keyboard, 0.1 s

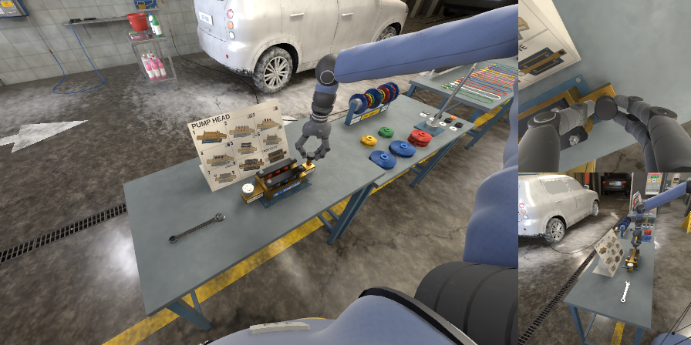R 226 585 666, 0 100 0, 100 0 2, 28, tips 0 -26 176, 15 24 178, -15 25 177. Base. Head -15 46. Camera 696, 0 72 69, 100 0 0

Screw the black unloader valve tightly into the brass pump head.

> d1 e10 x15
